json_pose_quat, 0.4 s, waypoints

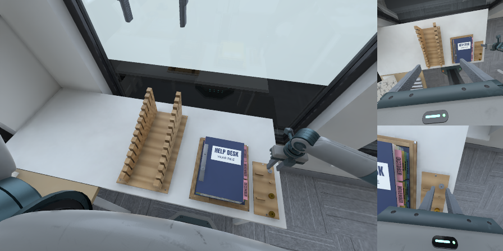R 487 -337 65, -1 0 -100, 0 -100 0, 35. L 538 181 657, 0 0 -100, 0 -100 0, 128. Base. Head 12 54. Camera 127 13 818, 57 12 -82, 20 -98 0
{"right": {"position": [0.487, -0.337, 0.065], "rotation": [0.000, 1.000, -0.001, -0.004], "gripper": 0.035}, "left": {"position": [0.538, 0.181, 0.657], "rotation": [0.000, -1.000, -0.001, 0.001], "gripper": 0.128}, "base": [0.000, 0.000, 0.000], "head": [0.202, 0.951]}

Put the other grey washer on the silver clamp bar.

{"right": {"position": [0.488, -0.343, 0.060], "rotation": [0.001, 1.000, -0.001, -0.002]}, "left": {"rotation": [0.000, -1.000, -0.001, 0.000]}}
